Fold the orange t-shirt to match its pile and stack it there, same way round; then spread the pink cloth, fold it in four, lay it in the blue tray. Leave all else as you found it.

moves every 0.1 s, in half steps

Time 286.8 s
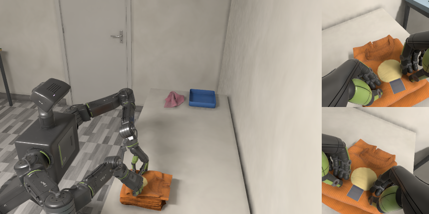C528 R479739493484592536597521489005t515536625i521557625m504557624r487558621l472560609e427682410 L482738515477592469403479512006t515463625i521443625m504443625r488442622l473440609e459677609

L498502500t499501500
Rr500500501 Lm500499501
hold
Rm500501501 Lt500500499
R496498500 L496500500
R494500501i500501501 L494500501
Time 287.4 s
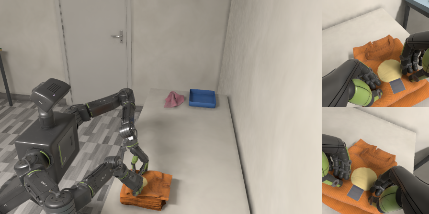C528 R479739493484592536597521489006t515536625i521557625m503557625r487558622l472560609e427682410 L482738515477592469403479512006t515464624i521443625m504443625r488442622l473440609e459677609

R494500501m501501501 L494500501
R492500501 L492500501t500500501
R490500501r501500499 L490500501t500499500i500502500m500501500r500506500l500506500
R490500503i500499499 L490500501t501494499i500504499m500503499r500507500l500507500
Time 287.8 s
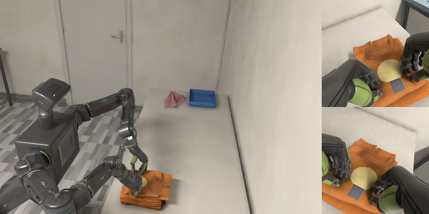C528 R478739493485592536597521489006t515536625i521558626m504558626r488558622l472560609e427682409 L481738515477592469403479512006t515464624i521443625m504442626r487442622l473441609e459677609

R488500503 L490500501t501492497i500506498m500504498r500507500
R488500503m500499500 L490500501t500496499i500503499m500503499l500503500
R490500501r499500500 L490500501t499500500m500501500
R490500501m499499499 L490498501t500502501i500499501
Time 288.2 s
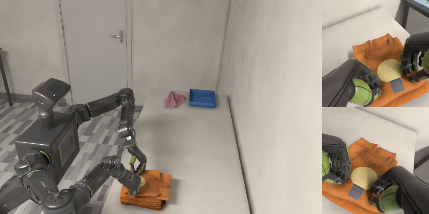C528 R476739493485592536597521489006t515536625i521557625m504558626r488558621l472560609e426682409 L479738516477592468403479512000t515459623i521447625m504446624r487449622l472447610e459677610

R490500501 L490498501t500502501
R490500503 L492498501r500501500l500501500
R490500503 L494498501
R492498501 L494498501r500501500
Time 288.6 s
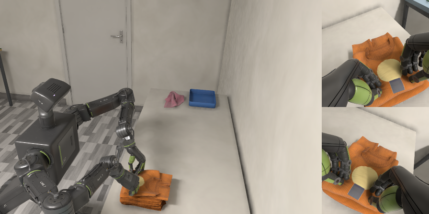C528 R474739494484592536597521489005t515536625i521557625m504557625r487558621l472560609e426682409 L478738516477592468403479512000t515461624i521446625m504446625r487450622l472448610e459677610

R494498501i500501500r500500501 L494500501t500501501
hold
Lt500501500r500501500l500501500
Li500501500m500501501
Rm501501501
hold
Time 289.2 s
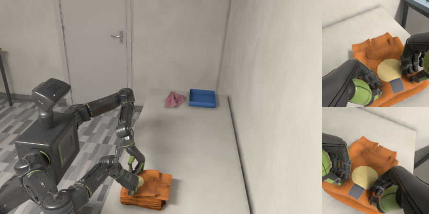C528 R474739493484592536597521489006t515536625i521558625m504557625r487558622l472560609e426682408 L477738516477592468403479512001t515462624i521446625m504446625r487451622l472449610e459677610

Rr500500499
hold
L498498502
hold
hold
Rr501499500
hold
Rm499500500
hold
hold
Rr499500501
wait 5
Rm501501500
Rr500501499
hold
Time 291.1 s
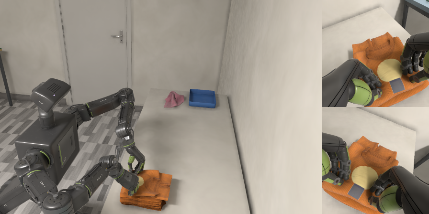C528 R474739494484592536597521489006t515536625i521558625m504557625r487558621l472560609e426682408 L477738516477592468403479512000t515462624i521447625m504447626r487451622l472449610e459677610

hold
Rt500499499i500501500m500502500r500502500l500502500 L498498500
R498488500500500498500t500498500 L496490500500498498500i500499500m500499500r500499500l500499500
R498478500500500496500t500497500i500502500m500504500r500503501l500503500 L496480500500498496500t500502500i500497500m500497500r500494500l500495500
R498472500501500494500 L494474501499500494500t500504500i500494500m500494500r500494499l500491500
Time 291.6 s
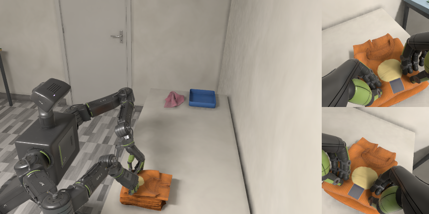C528 R474738493485592536597520489008t515535624i521559625m504559625r487560621l472562609e425682408 L477737516478592468403480511001t515462624i521446625m504446625r487450622l472449610e458676610

R498472500501500492500t500497500i500503500r500503500l500502500 L494474503499500494500t500505500i500493500m500493500r500490500l500489500
R498472498499502494500 L496474502499500494500t500504500r500492500
R498474500499502494500r500501500 L498476500499500494500i500497500m500497500r500493500l500495500
R498484500500500496500 L498486500r500497500
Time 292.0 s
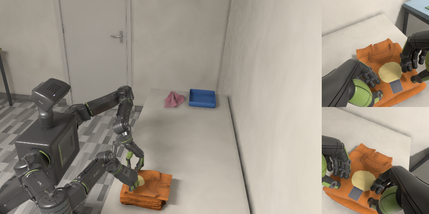C528 R474732493490593536598515488014t515532624i521561625m504562625r487563621l472564609e424680408 L477732516482593468402485511013t515467624i521439625m504439625r487440622l472437610e457674611

R498494500
hold
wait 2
R500498502
R502498502 L500496500 B499500500
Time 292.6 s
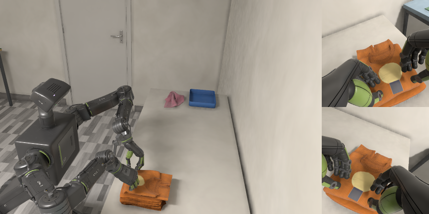C528 R474731493491593536598514489014t515532624i521562625m504562625r487563622l472564609e424679408 L477731516483593468402485511014t515468624i521438625m504438625r487438622l472436610e457673611

R504498500 L504496500 B497500500
R508498499 L508498499 B495500500
R512498499 L512498499 B493500500
R516498498 L516498500e501498494 B491500500
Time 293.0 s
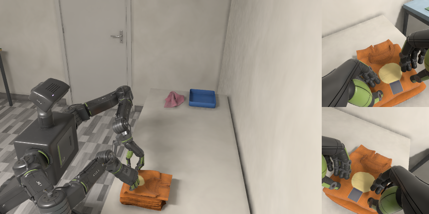C528 R474731493491593536598514489014t515532624i521562625m504562625r487563622l472564609e423680408 L477731516483593468402485511014t515468624i521438625m504438625r487438622l472436610e456674611

R518498498 L520498500e501498496 B489500500
R522498497 L522498497e503500494 B488500500
R524498497 L524498497 B486500500
R526498497 L526498497 B485500500
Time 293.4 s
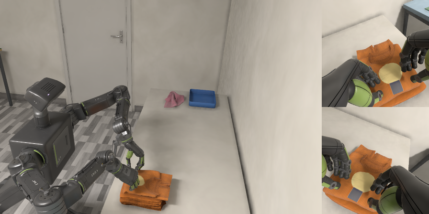C528 R474731493491593536598514489014t515532624i521562625m504562625r487563622l472564609e419680410 L477731516483593468402485511014t515468624i521438625m504438625r487438622l472436610e451674610

R528496499e509496509 L526498497 B485500500
R528496499e509492511 L528496497 B485500500
R530498496e509500509 L530498498 B485500500
R530498496 L530498496 B485500500
